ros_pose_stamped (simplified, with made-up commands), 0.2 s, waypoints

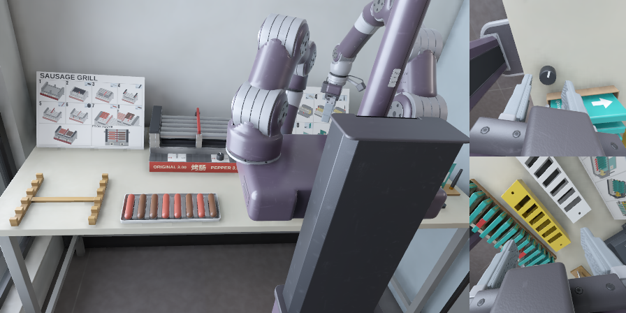R 494 -187 1100, 0 0 -100, 87 -50 0, 94. L 240 73 874, 0 1 -100, 94 -34 0, 46. Base. Camera -608 362 1610, 83 -16 -53, -13 -99 10
right_pose: {position: {x: 0.4941, y: -0.1866, z: 1.0998}, orientation: {x: 0.866, y: 0.500, z: 0.002, w: 0.002}}
right_gripper: {position: 0.0940}
left_pose: {position: {x: 0.2399, y: 0.0731, z: 0.8741}, orientation: {x: -0.818, y: -0.575, z: -0.002, w: 0.002}}
left_gripper: {position: 0.0460}
base: {forward: 0.0000, left: 0.0000, turn_left: 0.000}

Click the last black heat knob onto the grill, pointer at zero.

right_pose: {position: {x: 0.4938, y: -0.1871, z: 1.1007}, orientation: {x: 0.867, y: 0.498, z: 0.004, w: 0.002}}
left_pose: {position: {x: 0.2400, y: 0.0730, z: 0.8361}, orientation: {x: -0.820, y: -0.573, z: 0.000, w: -0.001}}
left_gripper: {position: 0.0451}
base: {forward: -0.0006, left: -0.0007, turn_left: 0.000}
